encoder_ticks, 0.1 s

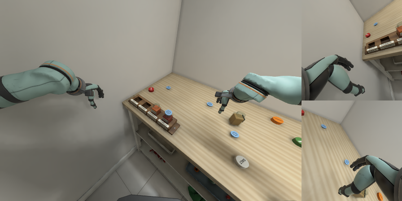R joints 113 85 -108 119 -135 73 -115, 519 -303 141, 0 1 -100, 95 -33 -1, 60, tips 13 3 105, 18 76 106, 3 75 106. L joints 70 88 -48 125 96 -87 85, 485 275 178, 0 0 -100, -100 0 0, 57, tips 13 -5 105, 18 -74 106, 3 -74 105. Torso joints 225. Base. Camera 158 6 495, 73 5 -68, 6 -100 -1
3339,3015,820,3398,511,2877,739,60,13,3,105,18,76,106,3,75,106,2850,3047,1499,3471,3135,1055,3015,57,13,-5,105,18,-74,106,3,-74,105,225,0,0,2048

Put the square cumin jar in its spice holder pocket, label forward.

3313,3097,817,3361,550,2795,634,60,13,3,105,18,76,105,3,75,106,2850,3047,1498,3471,3135,1054,3015,57,13,-5,105,18,-74,105,3,-75,105,225,0,0,2048
